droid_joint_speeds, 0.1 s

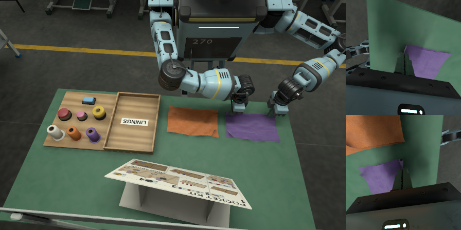R joints 106 -3 -102 90 83 -79 9, 385 100 29, 0 0 -100, -100 7 0, 2. L joints 96 63 -90 123 74 -81 -34, 398 289 28, 1 0 -100, 100 -8 1, 2. Torso joints 434. Base. Camera 947 -206 920, -52 1 -85, 1 100 0

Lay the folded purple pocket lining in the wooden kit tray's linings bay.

[0.28, 0.06, 0.24, -0.29, 0.38, -0.26, -1.03, 1.00, 0.33, -0.05, 0.14, 0.09, 0.33, -0.29, 0.65, 1.00, -0.003, 0.000, 0.000, 0.00]
